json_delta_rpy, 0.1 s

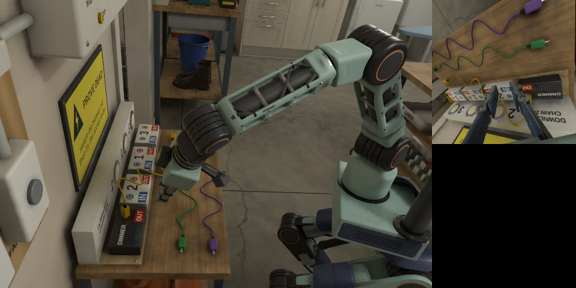R 533 318 107, 40 -29 -87, -18 91 -38, 30. Base. Camera 298 853 645, 18 -80 -57, -95 -29 10

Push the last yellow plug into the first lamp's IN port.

{"arm": {"position": {"x": 2.7, "y": -11.6, "z": 0.1}, "rotation": {"roll": -2.0, "pitch": 2.2, "yaw": 2.7}}}
